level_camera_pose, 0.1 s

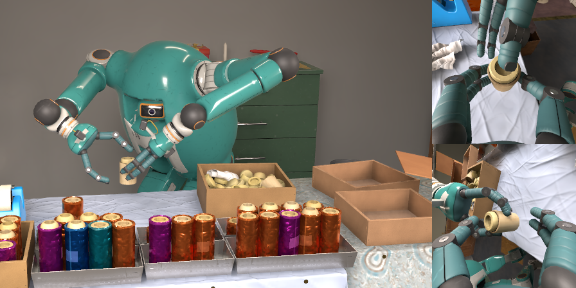R -260 526 1790, 82 56 -13, -56 73 -39, 89, tips 0 -54 146, 12 53 146, -12 53 147. L -227 549 1809, -75 66 0, 0 0 100, 39, tips 0 28 145, 12 -27 146, -12 -28 146. Camera 644, 1 25 97, 100 -2 0
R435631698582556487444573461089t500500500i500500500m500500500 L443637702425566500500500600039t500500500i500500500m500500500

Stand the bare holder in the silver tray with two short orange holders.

R436634699588547488452582469090m500501499 L443637702425566500500500600024t500468487i500523492m500525491
